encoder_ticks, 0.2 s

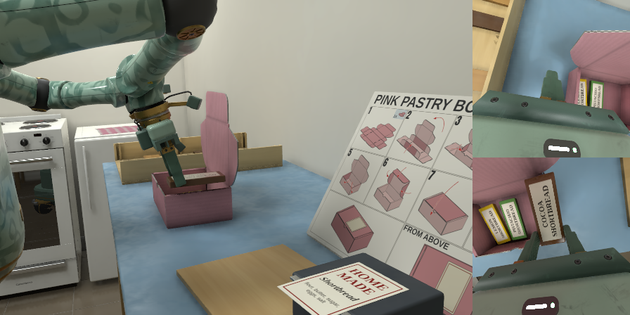R joints 109 19 -112 113 104 -89 134, 441 -61 107, 26 -7 -96, -20 -98 1, 47. L joints 71 52 -73 116 64 -79 77, 559 202 120, 65 -14 -75, -22 -98 0, 0. Torso joints 335. Base. Camera 122 -868 317, 49 85 -20, 86 -50 -4
3286,2264,778,3338,3230,1038,3575,47,2852,2639,1220,3365,2772,1152,2921,0,335,0,0,2048

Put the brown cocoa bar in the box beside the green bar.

3270,2167,794,3229,3251,1039,3571,43,2852,2639,1220,3366,2772,1152,2921,0,335,0,0,2048
